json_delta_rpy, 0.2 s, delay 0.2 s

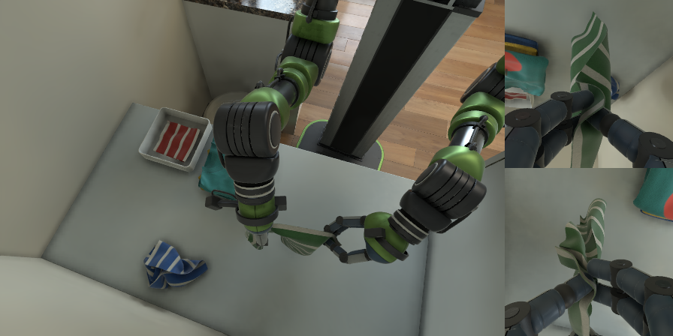R 624 -154 301, 3 10 -99, -90 -43 -7, 0, tips 0 -5 141, 12 7 145, -12 6 144. L 589 -16 242, 25 -62 -74, 94 32 4, 0, tips 0 4 145, 12 -4 147, -12 -3 147. Base. Camera 709 -109 831, -32 -20 -93, -43 90 -5

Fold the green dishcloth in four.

{"right": {"position": {"x": -6.8, "y": 2.7, "z": -3.2}, "rotation": {"roll": 2.2, "pitch": 0.9, "yaw": 0.2}}, "left": {"position": {"x": -7.5, "y": 4.6, "z": 13.8}, "rotation": {"roll": 5.0, "pitch": 0.9, "yaw": -2.0}}}
